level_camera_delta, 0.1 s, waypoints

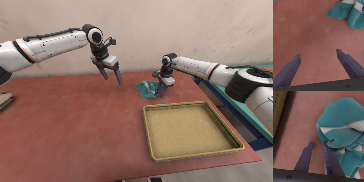R 172 479 450, 0 100 0, -35 0 94, 31. L -144 347 444, 9 98 18, 89 0 -46, 100. Base. Head 0 45. Camera 1296, 0 71 71, 100 0 0

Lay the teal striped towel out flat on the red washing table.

R492500498500500500500 L500500500 B500500500 E502500
